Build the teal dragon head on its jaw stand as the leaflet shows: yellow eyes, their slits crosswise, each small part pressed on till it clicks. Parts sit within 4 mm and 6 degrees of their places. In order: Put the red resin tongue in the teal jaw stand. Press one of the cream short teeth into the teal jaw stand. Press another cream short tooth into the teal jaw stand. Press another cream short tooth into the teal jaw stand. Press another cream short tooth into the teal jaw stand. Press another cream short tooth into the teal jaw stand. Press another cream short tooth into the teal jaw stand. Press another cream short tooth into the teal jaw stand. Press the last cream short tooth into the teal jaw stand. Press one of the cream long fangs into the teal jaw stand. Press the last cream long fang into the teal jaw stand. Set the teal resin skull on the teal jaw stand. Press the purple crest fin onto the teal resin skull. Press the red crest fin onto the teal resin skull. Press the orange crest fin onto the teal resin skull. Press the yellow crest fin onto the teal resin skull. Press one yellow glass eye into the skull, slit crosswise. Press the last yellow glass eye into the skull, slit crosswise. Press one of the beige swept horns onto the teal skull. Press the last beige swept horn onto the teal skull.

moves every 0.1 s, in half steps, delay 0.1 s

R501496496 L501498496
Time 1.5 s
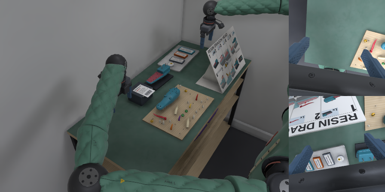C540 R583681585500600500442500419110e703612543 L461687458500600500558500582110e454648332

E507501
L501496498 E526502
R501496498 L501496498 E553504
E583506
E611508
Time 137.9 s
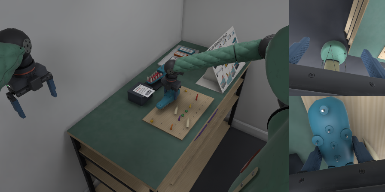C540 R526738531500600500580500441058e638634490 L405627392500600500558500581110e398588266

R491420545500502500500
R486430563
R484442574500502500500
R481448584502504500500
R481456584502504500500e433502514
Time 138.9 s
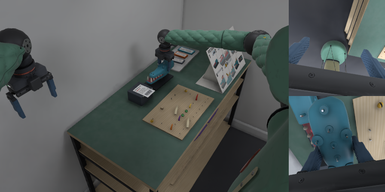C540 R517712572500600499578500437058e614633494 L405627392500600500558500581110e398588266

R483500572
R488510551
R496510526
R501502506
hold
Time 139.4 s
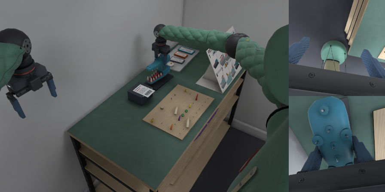C540 R514714588501600500577499436058e599635494 L405627392500600500558500581110e398588266

hold
hold
R498506498
R498514498500500502500
R498510498
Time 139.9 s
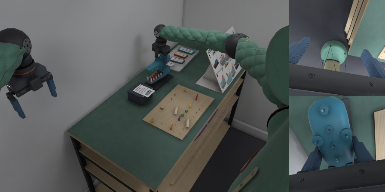C540 R513716588501600500577500437058e598636494 L405627392500600500558500581110e398588266

R502502498
R503498496
R503500496
R501500496
R501500496
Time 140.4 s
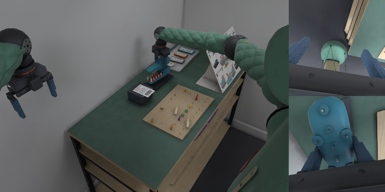C540 R514718588500600500577500436058e598637494 L405627392500600500558500581110e398588266

R501498496
hold
hold
hold
hold
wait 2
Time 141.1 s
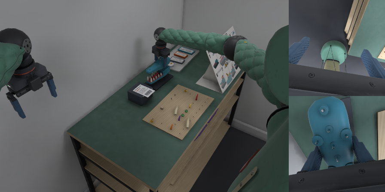C540 R514719588500600500577500436058e598638494 L405627392500600500558500581110e398588266

R501492494
hold
hold
hold
R501502496
R501508496e454510495
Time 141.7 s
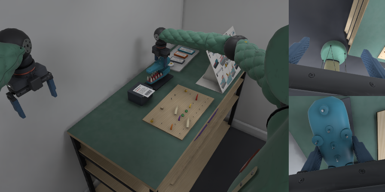C540 R514719588500600500577500436058e598638494 L405627392500600500558500581110e398588266

R501512496e454510495
R501510496
R501508496
R501504496
R501500496
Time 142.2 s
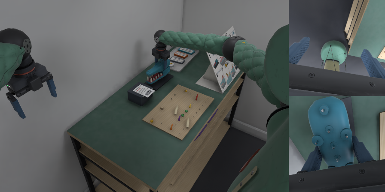C540 R514724588500600500577500436058e597639494 L405627392500600500558500581110e398587266

hold
hold
R501496496500500500512
hold
hold
hold
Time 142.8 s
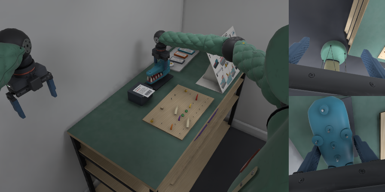C540 R514724588500600500577500436070e596639494 L405627392500600500558500581110e398587266

R503480496
R503452496
R504430486
R507418471
R510432447
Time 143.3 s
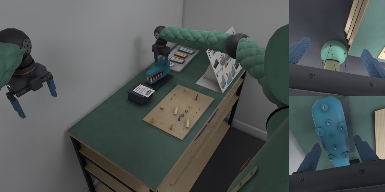C540 R514712585500600500577500436070e604634495 L405627392500600500558500581110e398587266

R517460418500498500500e559482501
R521486402
R522498396498498500500
R520506396
R520510396498498500500
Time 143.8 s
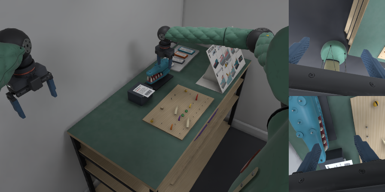C540 R519707563500600501578500438070e623629494 L405627392500600500558500581110e398588266

R520512396
R520514398498498500500
R522518400
R522522396498498500500
R520524398498496502500
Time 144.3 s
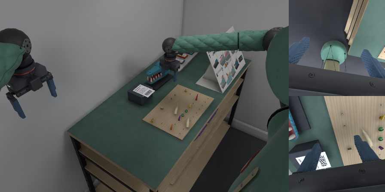C540 R525712533500600501579500439070e642628490 L405627392500600500558500581110e398588266

R520526400e517498495
R521528402498498500500
R519532402
R521538404
R520538410500498500500
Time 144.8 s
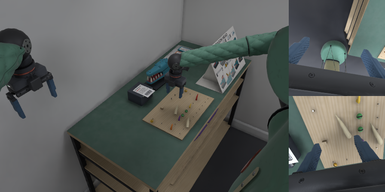C540 R530721506500600501580500440070e650627487 L405627392500600500558500581110e398588266

R518544410
R517550416498498500500
R515552431
R509546457500498500500
R504530476
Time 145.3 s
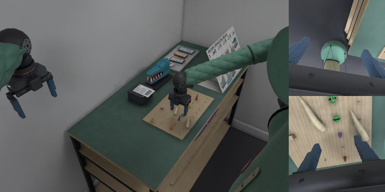C540 R534735487500600500582500442070e651630486 L405627392500600500558500581110e398588266

R502510490
hold
R502496498
hold
hold
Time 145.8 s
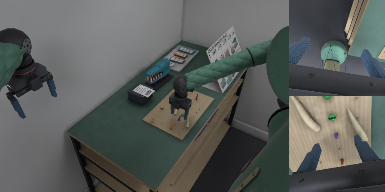C540 R534737486500600500582500442070e651631486 L405627392500600500558500581110e398588266

hold
R500498500
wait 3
R500496498500500500460
R500496498500500500460
R501496496500500500460
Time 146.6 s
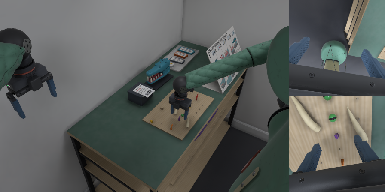C540 R534737487500600500582500442067e650631486 L405627392500600500558500581110e398588266

R501496496500500500460
R500498498500500500481
hold
hold
hold
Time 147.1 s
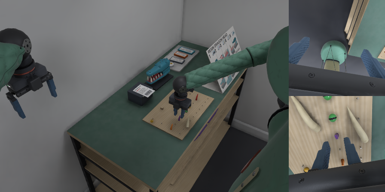C540 R534737486500600500582500442027e650631486 L405627392500600500558500581110e398588266

hold
hold
R500502498502502500500
R500516498502504500500
R501524496500506500500
R501522496
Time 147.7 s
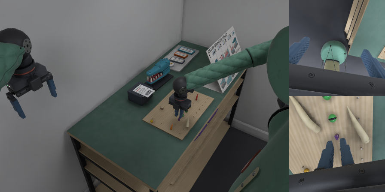C540 R534739486500600500581500441015e650632486 L405627392500600500558500581110e398588266

R500514498
hold
hold
hold
R500496498500500500485
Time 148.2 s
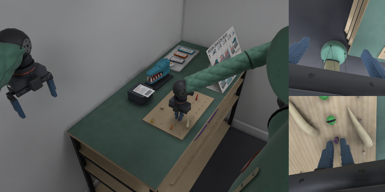C540 R534743486500600500580500440015e649634486 L405627392500600500558500581110e398588266

hold
hold
hold
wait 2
R500484500
R499460506
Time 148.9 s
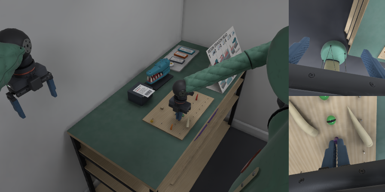C540 R534743486500600500580500440005e649633486 L405627392500600500558500581110e398588266

R498440526e499482504
R496428550e497476506
R493426570
R491432582500502500500
R492440588
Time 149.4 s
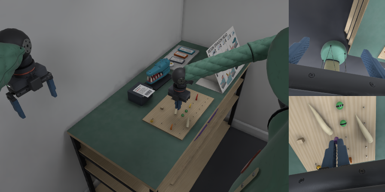C540 R533726499500600500580500440005e651627487 L405627392500600500558500581110e398588266

R492448590
R492452592
R491456594
R489460593502502500500
R491464594
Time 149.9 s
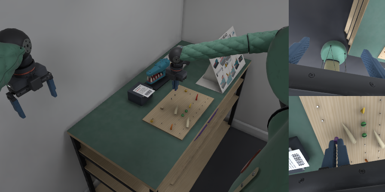C540 R530714525500600499579500439005e647626488 L405627392500600500558500581110e398588266

R492464600502502500500
R491468598e441508517
R491472598
R491472598502502498500
R491476598
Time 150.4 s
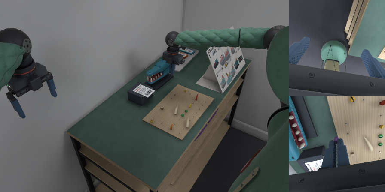C540 R528706554500600499578499438005e635627492 L405627392500600500558500581110e398588266

R490478600
R490482602502502500500
R490486602
R490490600e381512510
R491496598e366508505
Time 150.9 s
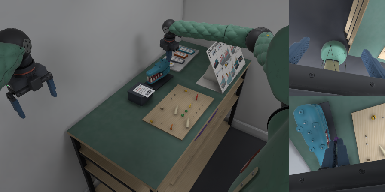C540 R525702582500600498577499437005e614629495 L405627392500600500558500581110e398588266

R493502584
R495510560504502499500
R497510530
R501504508
hold
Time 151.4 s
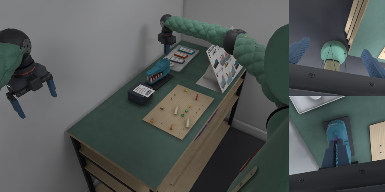C540 R523705600500600500577499436005e596631495 L405627392500600500558500581110e398587266

hold
hold
R501506496498500502500
R501516496
R501516494498500502500
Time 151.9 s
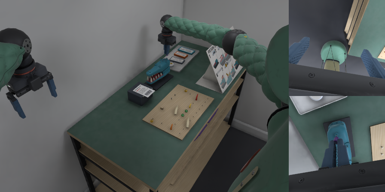C540 R524706600500600499577500436005e594632495 L405627392500600500558500581110e398587266

R501506494
R503500494
R503500494
R501500494
R499502496
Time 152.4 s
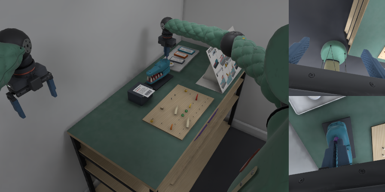C540 R524709600499600498577499436005e594633495 L405627392500600500558500581110e398587266

R501500496
hold
hold
hold
hold
